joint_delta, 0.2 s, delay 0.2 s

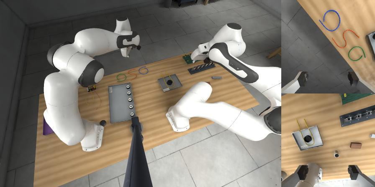R joints 33 -70 -64 152 -55 79 -165, 359 -569 280, 8 6 -99, -12 -99 -7, 80. L joints 51 34 -19 90 17 54 85, 633 -59 216, 2 -9 -100, -86 51 -7, 80. Camera -100 -12 891, 42 -8 -91, -19 -98 0

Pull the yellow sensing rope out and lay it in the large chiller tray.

R504504496516480475518500 L500483496516497501500500
